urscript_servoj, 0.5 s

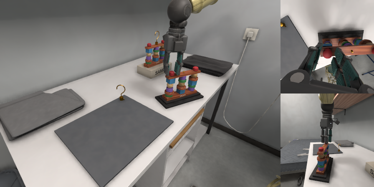R joints 123 48 52 119 -76 -70 116, 641 -206 950, -1 0 -100, -82 -58 1, 37. Torso joints 612. Camera 457 412 1204, 41 -75 -52, -87 -49 1
servoj([2.1414, 0.8336, 0.9138, 2.0744, -1.3236, -1.2179, 2.0264])
rq_move(171)
set_torso([0.612])

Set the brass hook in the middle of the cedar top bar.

servoj([2.1136, 0.7441, 0.9761, 1.9383, -1.2569, -1.2514, 1.8700])
rq_move(180)
